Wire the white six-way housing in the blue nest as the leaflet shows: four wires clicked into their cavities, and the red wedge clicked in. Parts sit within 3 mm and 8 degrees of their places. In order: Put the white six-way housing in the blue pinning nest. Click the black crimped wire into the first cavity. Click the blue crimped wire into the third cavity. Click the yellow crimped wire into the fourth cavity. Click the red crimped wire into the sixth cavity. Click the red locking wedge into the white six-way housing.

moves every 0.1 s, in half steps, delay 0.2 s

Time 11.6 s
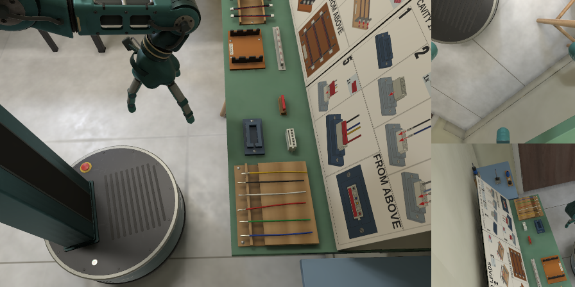C561 R460651365500600500596500527148t500416653i573542653m427542653e420567352

hold
R504494499501488497500t500506500i495497500m505497500
R510484500502472489500t500512500i490494500m510494500
R516478501503462486500t500511500i490494500m510494500
R516478501501458487500t500509500i491495500m509495500
R517476500498456489500t500506500i491495500m509495500
R520476501497454492500t500505500i491495500m509495500
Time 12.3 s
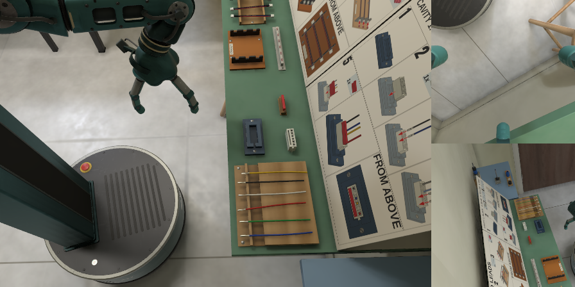C561 R464647365508600503586492551126t500428653i562536653m438536653e415568352

R521476502495452496500t500505500i491495500m509495500
R521476502494452502500t500507500i491495500m509495500
R524476503493454507500t500508500i491495500m510495500
R524480503493456512500t500508500i490494500m510494500
R524482503493458512500t500508500i490494500m510494500
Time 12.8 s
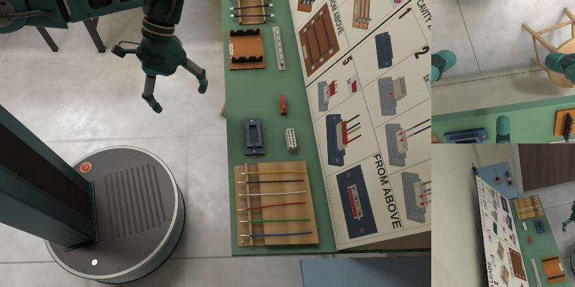C561 R469641365508600502555494583099t500438653i548528653m452528653e415568353

R524484503494458509500t500508500i490494500m510494500
R527484504496456505500t500508500i490494500m510494500
R528484502499454503500t500508500i489494500m511494500
R529486504500454500500t500511500i489494500m511494500
R531488503500452500500t500512500i489494500m510494500
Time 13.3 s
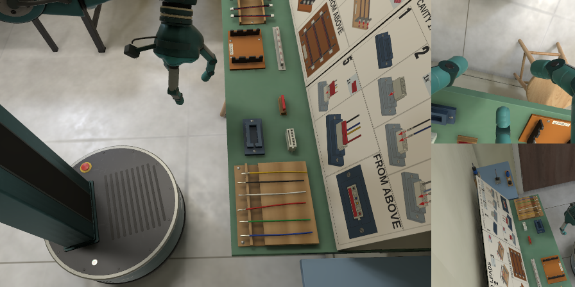C561 R476636366500600500516500599069t500451653i534520653m466519653e421567356

R531490503500452500500t500512500i495497500m505497500
R531490503501452497500t500513499i496498499m504498499
R531490503501452497500t500504499i497498499m503498499
R531492503500452500500t500509497i486492495m514492495
R527492504500458500500t500502500i499499500m501499500
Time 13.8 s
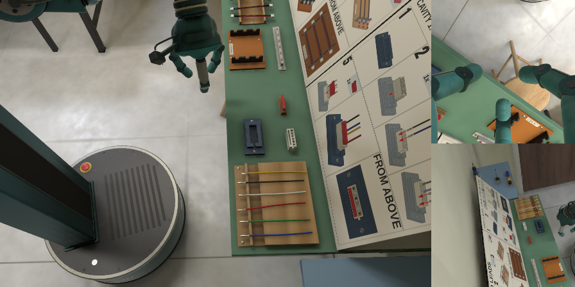C561 R485633367500600500470500596042t500468652i524514652m476514652e421567356

R521494502499470498500t500503501
R513496501501482497500t500501501
R504498502502492499500t500505498i494497497m506497497
R498500501t500502500i501501500m499501500
Ri502501501m498501501
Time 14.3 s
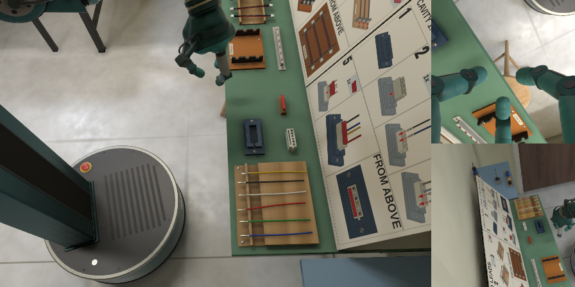C561 R490632368500600500448500585035t500472652i521512652m479512652e421567356

hold
hold
B500500499
B500500498
R499500503 B500500497
B500500496
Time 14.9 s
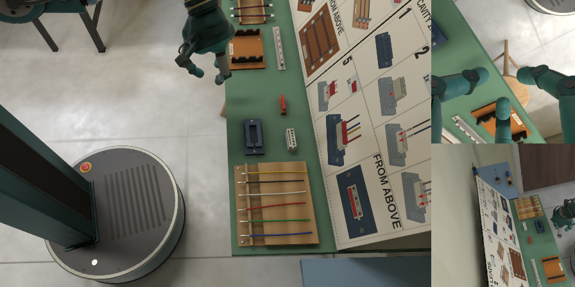C561 R490632367500600500448500585037t500473652i523513653m477513653e421567355

R499500503500498500500 B500500495
R499500506 B500500494
R497500507 B500500494
R498500508500498500500 B500500493
R498500508 B500500492
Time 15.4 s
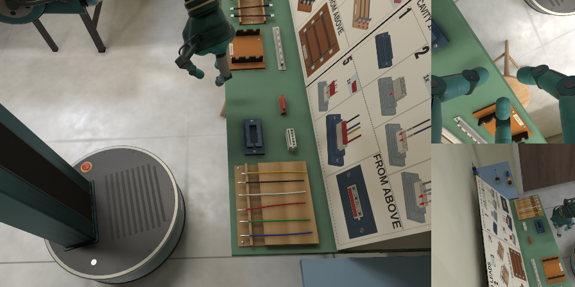C561 R490632367500600500448500586037t500473652i523513653m477513653e421567355

R497500509500498500500 B500500491
R498500511500496500500 B500500490
R497500514500496500500 B500500490
R497500514500496500500 B500500489
R496500515500496500500 B500500488
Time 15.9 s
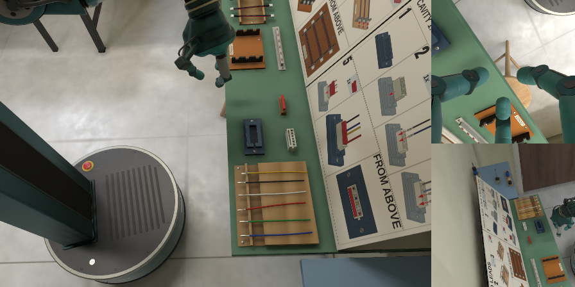C561 R490632366500600500449500586037t500473652i523513653m477513653e421567354

R497500517500496500500 B500500487
R497500517500496500500 B500500486
R495500518500494500500 B500500486
R495500521500494500500 B500500485
R495500521500494500500 B500500484
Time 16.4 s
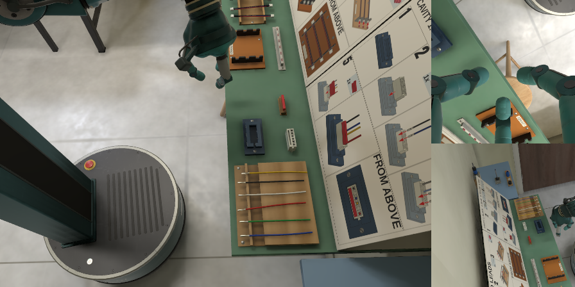C561 R490632365500600500450500587037t500473652i523513653m477513653e421567354

R495498521500494500500 B500500483
R494498523500494500500 B500500483
R495500525501494502500 B500500483
R495500525501494502500 B500500482
R494500526500494500500 B500500481
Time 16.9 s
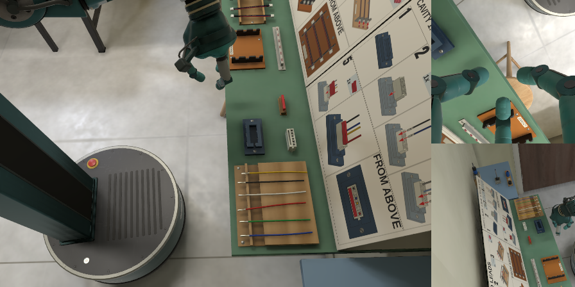C561 R490632364500600500450500587037t500473652i523513653m477513653e422566353

R494500526500494500500 B500500480
R494500526500492500500 B500500480
R495500528502492499500 B500500480
R494500531502492499500 B500500479
R494500531500492500500 B500500478
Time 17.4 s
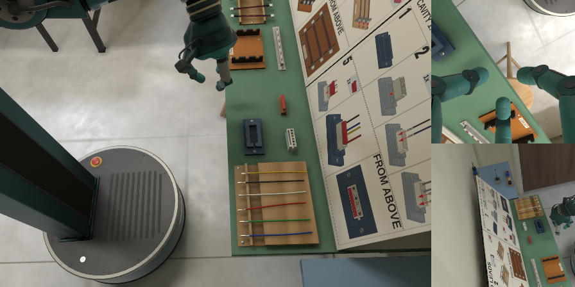C561 R490632363500600500451500587037t500473652i523513653m477513653e422566351

R494500531500492500500 B500500478
R493500532500492500500 B500500478
R493500532500492500500 B500500477
R493500532501492502500 B500500477
R493500532501490502500 B500500476
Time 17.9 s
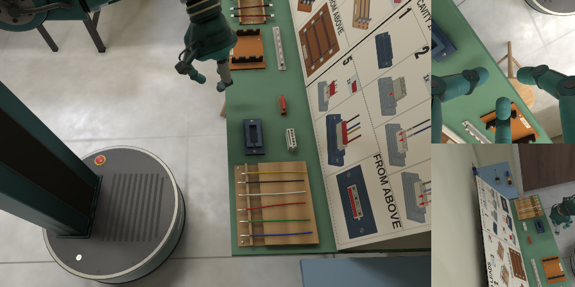C561 R491632363500600500451501587037t500473652i523513653m477513653e423566350

R492500534500490500500 B500500476
R492500534500490500500 B500500476
R492500534500492500500 B500500476
R493500536500492500500 B500500476
R493500536502490499500 B500500475
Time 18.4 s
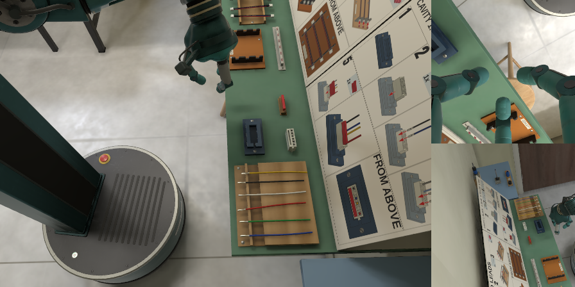C561 R491632362500600500452500588037t500473652i523513653m477513653e424566349

R493500536502490499500 B500500475
R490500536501490502500 B500500475
R492498537501490502500 B500500475
R493500536500490500500 B500500475
R493500536500490500500 B500500475
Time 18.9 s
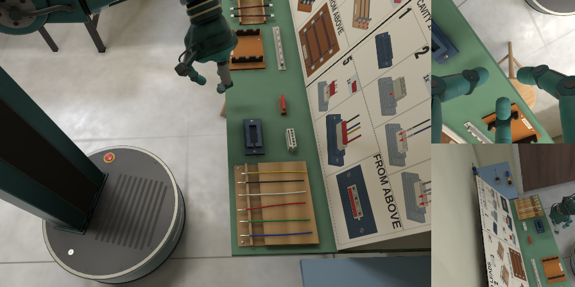C561 R491632362500600500452500588037t500473652i523513653m477513653e424565348

R492500537500490500500 B500500475
R492500537500490500500 B500500475
R492500537500492500500 B500500475
R493500536500492500500 B500500475
R493500536501490502500 B500500475
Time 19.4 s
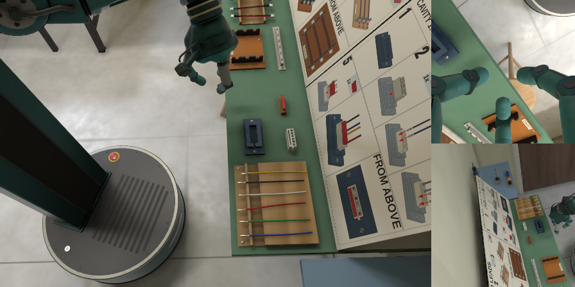C561 R491632362500600499452501588037t500473652i523513653m477513653e425565347

R493500536503490501500 B500500475
R492498537502490499500 B500500475
R492498537500490500500 B500500476
R493500536500490500500 B500500476
R493500536500490500500 B500500476
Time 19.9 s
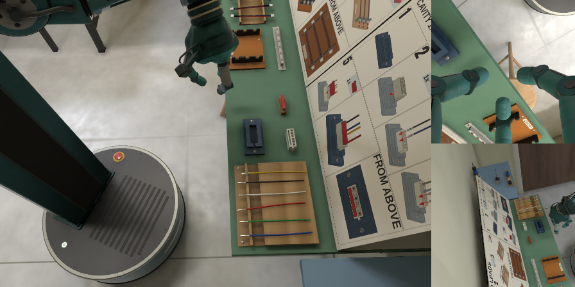C561 R491632361500600500453500588037t500473652i523513653m477513653e425564346

R492500534500490500500 B500500477
R492500534500492500500 B500500477
R492500534500492500500 B500500477
R492500534501490502500 B500500477
R494500533501490502500 B500500478
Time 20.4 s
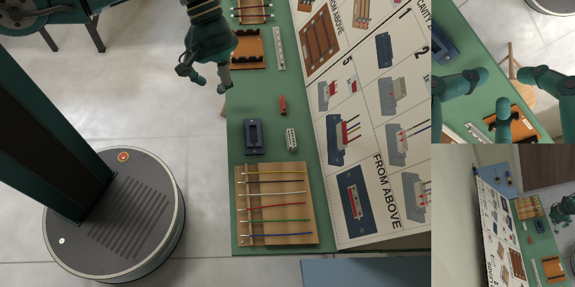C561 R491632361500600499453501588037t500473652i523513653m477513653e425564346

R494500533502492499500 B500500479
R494500533502492499500 B500500480
R493500532500492500500 B500500480
R494500531500492500500 B500500480
R493500529500492500500 B500500480
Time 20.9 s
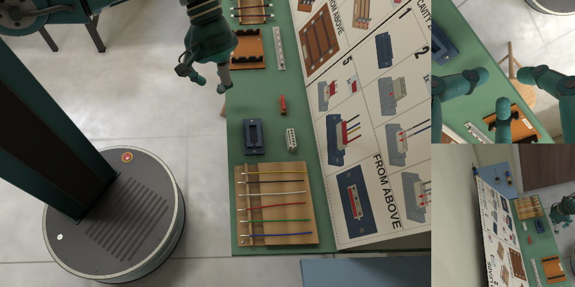C561 R491632362500600500452500588037t500473652i523513653m477513653e426563345

R493500529500492500500 B500500481
R495500528500492500500 B500500482
R495500528501492502500 B500500483
R495500528501492502500 B500500483
R495498528500494500500 B500500484
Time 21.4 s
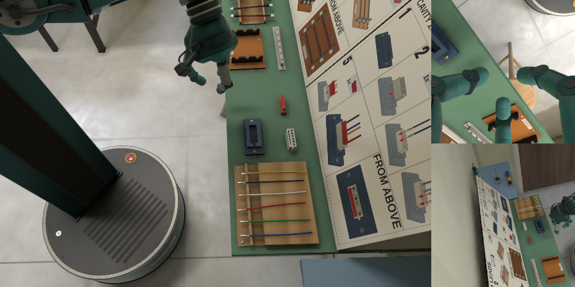C561 R491632362500600500452500588037t500473652i523513653m477513653e426563345

R495498525500494500500 B500500485
R494500523500494500500 B500500485
R496500522500494500500 B500500486
R495500521500494500500 B500500487
R495500521502494499500 B500500487
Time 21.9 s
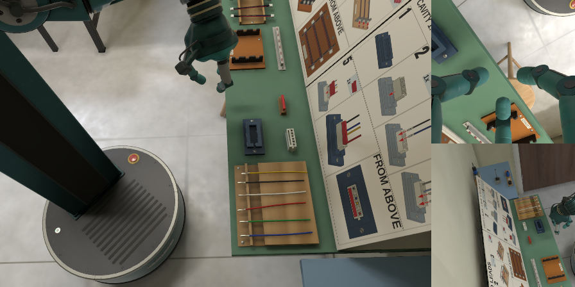C561 R491632362500600500452500588037t500473652i523513653m477513653e426562345

R496500519502494499500 B500500488
R496500519500496500500 B500500489
R495500518500496500500 B500500490
R497500517500496500500 B500500491
R499500516500496500500 B500500491
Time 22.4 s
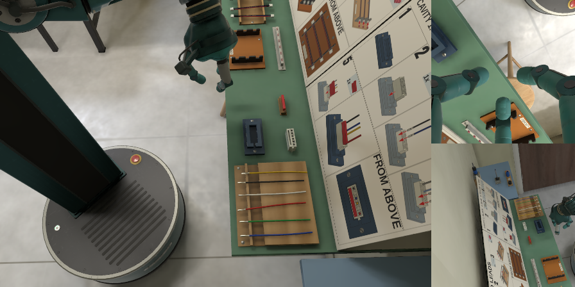C561 R491632363500600500452500588037t500473652i523513653m477513653e426562345

R497500514500496500500 B500500492
R496500512500496500500 B500500493
R498500511 B500500494
R498500511500498500500 B500500495
R497500509501496502500 B500500496
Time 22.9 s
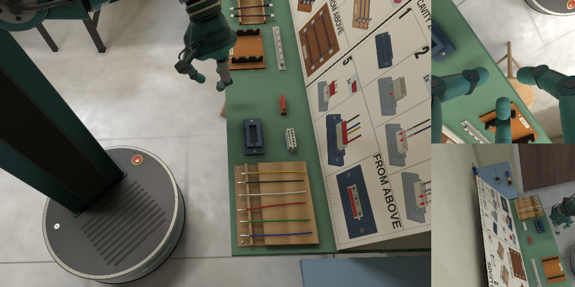C561 R491632363500600500451500587037t500473652i523513653m477513653e426561346

R498500508 B500500497
R499498506 B500500498
R499500506 B500500499
R499500503500498500500
R499500503
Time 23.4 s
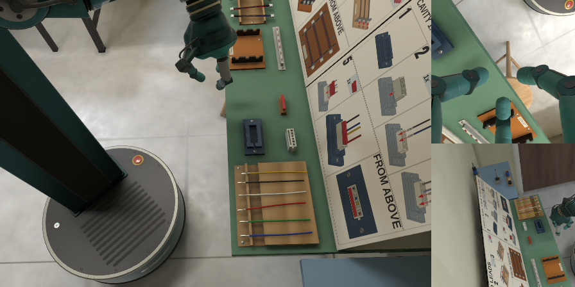C561 R490632364500600500450500587037t500473652i523513653m477513653e427561346

hold
R498500501
hold
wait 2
B506500500
B518500502
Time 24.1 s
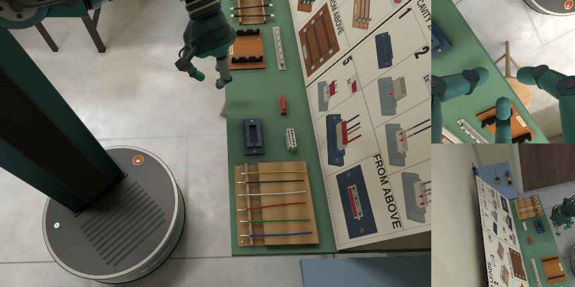C561 R490632365500600500450500586037t500473652i523513653m477513653e426561346

B532500503
B543500504
B552500505
B559500506
B561500506
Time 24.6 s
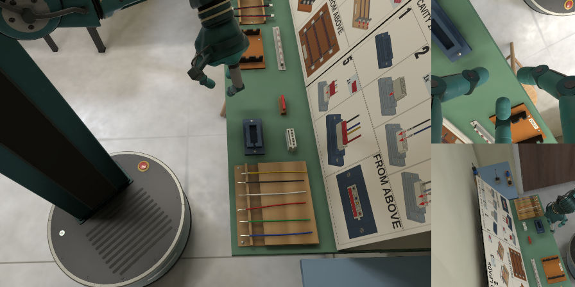C561 R500632355500600500449500586037t500473652i523513653m477513653e439561333

B560500506
B555500506
B548500505
B538500504
B526500503
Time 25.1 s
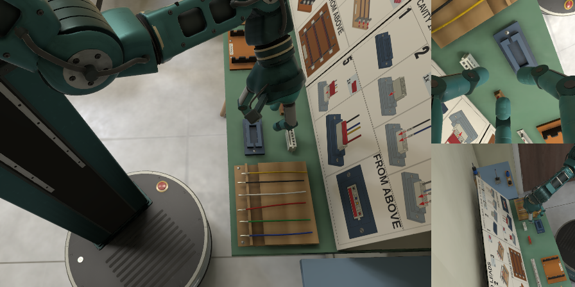C561 R522632334500600500447500585037t500473652i523513653m477513653e461561312

B512500502
hold
hold
hold
hold
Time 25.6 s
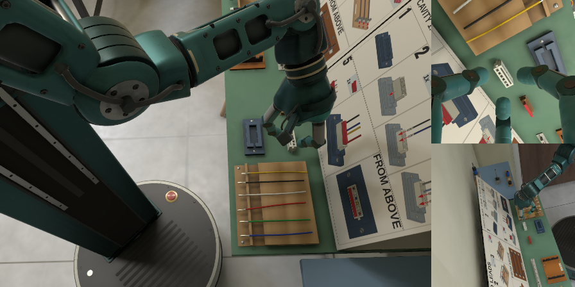C561 R529632329500600500446500584037t500473652i523513653m477513653e466561307

hold
hold
hold
hold
hold
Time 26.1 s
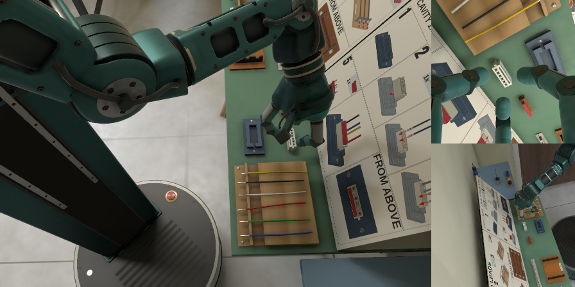C561 R529632328500600500447500585037t500473652i523513653m477513653e465561307

R500508500e500508500
R502524499e500524500
R502538499e500538500
R500544500e500542500
R500542500e500542500
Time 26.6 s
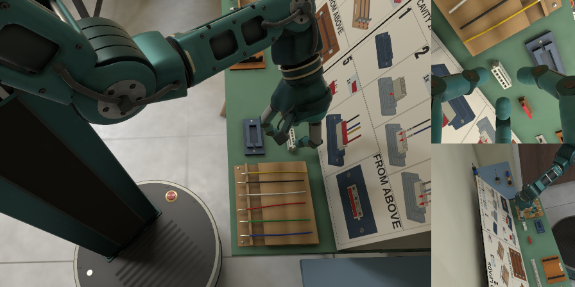C561 R528635329500600500447500585037t500473652i523513653m477513653e466566307

R500534500e499538498
R500518500e499522498
hold
hold
hold
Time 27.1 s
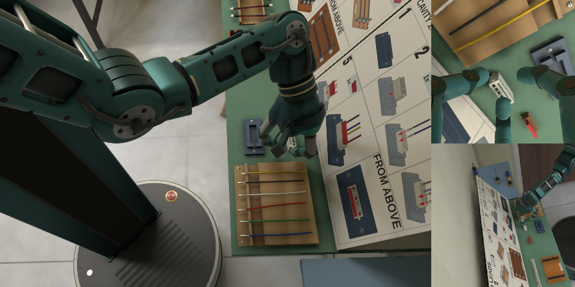C561 R529644329500600500447500585037t500473652i523513653m477513653e465573307

hold
R509504513
R519508524
R524508527
R524510527
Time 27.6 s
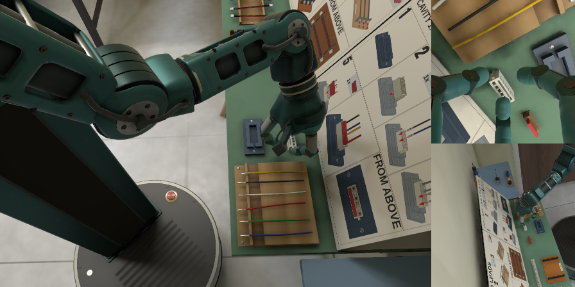C561 R530645331500600500447500585037t500473652i523513653m477513653e468571310

R514516517
R503520505
R499516498
R502510499
R502506499
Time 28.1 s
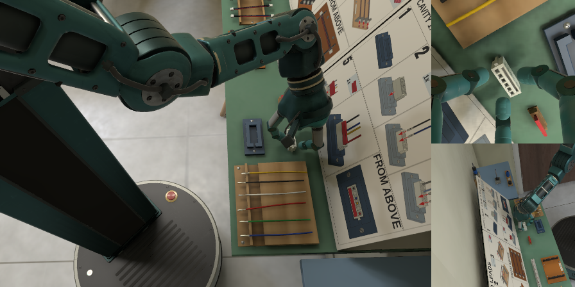C561 R533649335500600500447500585037t500473652i523513653m477513653e474567315

hold
hold
Rt500505500i495497500m505497500
hold
Rt500505500
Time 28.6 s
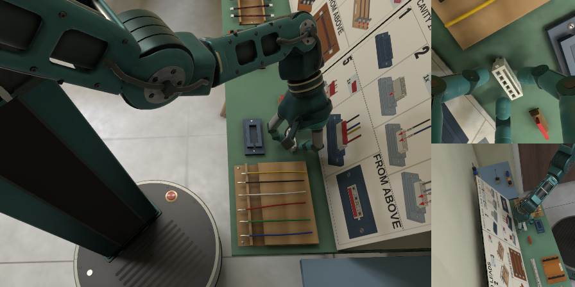C561 R534650335500600500447500585035t500474652i522513653m478513653e475566315

Rt500505500i495497500m505497500
Rt500505500i495497500m505497500
Rt500505500i495497500m505497500
Rt500505500i500500499m501500499
Rt500505500m500500499
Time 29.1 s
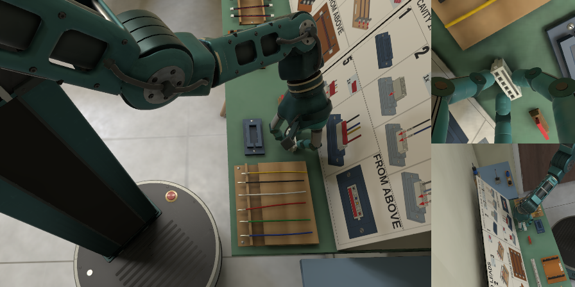C561 R534650335500600500447500585021t500481653i517510654m484509653e475566315

Rt500506499
Rt500502499i493496498m505497499
Rt500501498i491495497m506497498
Rt500501499i490495497m506497498
Rt500502499i493496497
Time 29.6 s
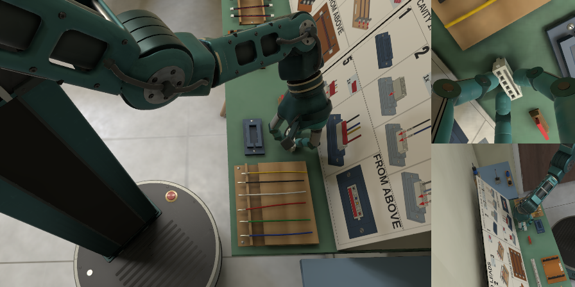C561 R534650335500600500447500585018t500485652i518510653m486508653e475566315

Rm504498498
hold
hold
R500492500
R498484501
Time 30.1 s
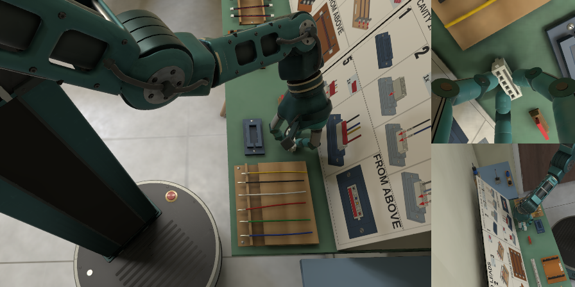C561 R534650335500600500447500585017t500485652i517510653m486508652e475566315

R489472502503500501500
R479462505504500502500m504499498
R461472507504500502500m504499498
R449488511505498504500m504499498
R443500512505498504500m504499499
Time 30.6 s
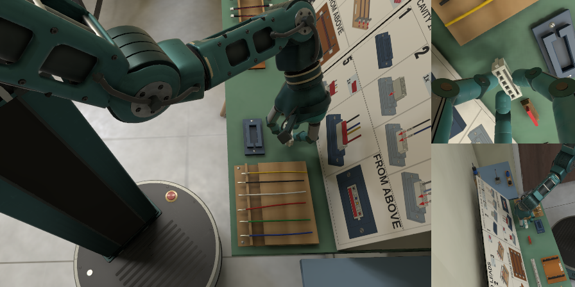C561 R529643336499600502447497585017t500485652i517510653m486508652e468571311

R444502514505500504500m504499499
R450506512505500504500m504500499
R460508508m504500498
R475506505m505500498
R485504503501500502500m505500498
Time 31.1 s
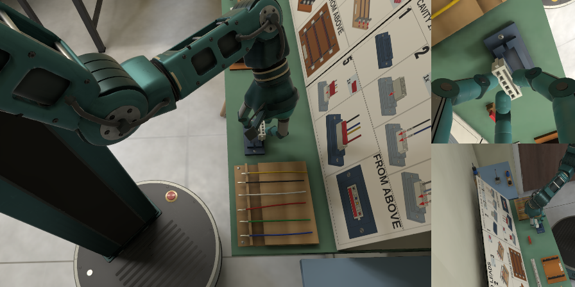C561 R515643339496600506446493584017t500485652i517510653m486508652e458576307

Rm504500499
Rm504500499
Rm504500499
Rm505500498
Rm505500498
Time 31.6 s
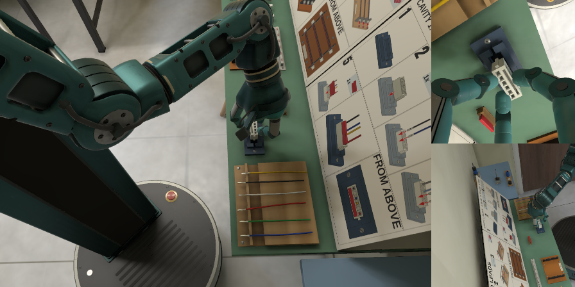C561 R513644340496600507446492584018t500485652i517510653m486508652e457576307

Ri493495497m505500498
Rm504500499
R500504500501500502500m504500499
R502508499i493495497m504500499
R501510497503500501500i493495497m505500498
